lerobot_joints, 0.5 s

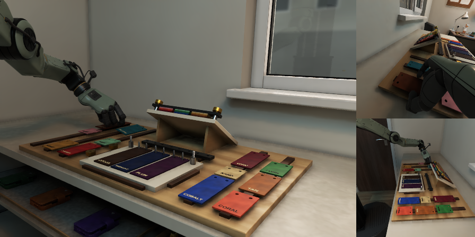R joints -17 52 28 -44 -87 139, 799 43 27, 42 -14 -90, -31 -95 0, 29, tips 22 23 131, 22 89 131, 8 52 79, -13 50 71. Torso joints 622. Camera -167 -533 277, 93 31 -20, 32 -95 3
{"j1.pos": -17.0, "j2.pos": 52.1, "j3.pos": 28.5, "j4.pos": -44.0, "j5.pos": -86.7, "j6.pos": 139.1, "grip.pos": 25, "thumb_x.pos": 21.9, "thumb_y.pos": 22.6, "thumb_z.pos": 130.8, "index_x.pos": 21.9, "index_y.pos": 88.5, "index_z.pos": 130.8, "middle_x.pos": 8.1, "middle_y.pos": 52.0, "middle_z.pos": 78.8, "ring_x.pos": -13.4, "ring_y.pos": 49.6, "ring_z.pos": 70.6, "t1.pos": 622.2}

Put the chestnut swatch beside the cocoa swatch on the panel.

{"j1.pos": -16.3, "j2.pos": 44.2, "j3.pos": 50.5, "j4.pos": -44.3, "j5.pos": -96.3, "j6.pos": 128.8, "grip.pos": 12, "thumb_x.pos": 21.9, "thumb_y.pos": 26.3, "thumb_z.pos": 128.9, "index_x.pos": 22.1, "index_y.pos": 85.2, "index_z.pos": 129.9, "middle_x.pos": 8.1, "middle_y.pos": 52.9, "middle_z.pos": 78.4, "ring_x.pos": -13.4, "ring_y.pos": 50.2, "ring_z.pos": 69.7, "t1.pos": 622.3}
